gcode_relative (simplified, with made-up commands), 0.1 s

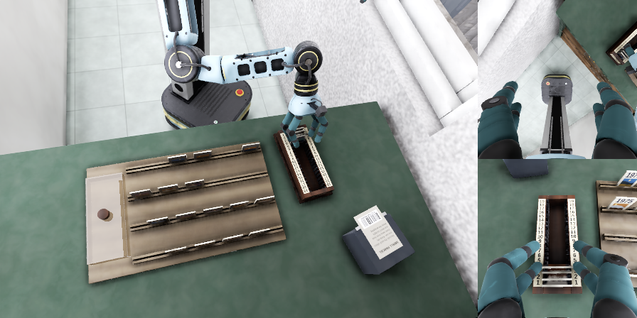R 571 -333 85, 44 -37 -82, -65 -76 0, 48, tips 19 -33 131, 19 31 131, -19 33 131, -19 -32 131. L 494 -4 336, 0 0 -100, 0 -100 0, 112, tips 19 66 131, 19 -66 131, -19 -66 131, -19 66 131. Base. Camera 556 -771 759, -14 38 -92, 84 54 10

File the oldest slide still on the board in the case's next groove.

T1 G91 G1 X-4.2 Y-13.8 Z4.3 A0.0 B0.0 C-0.2 S53.5
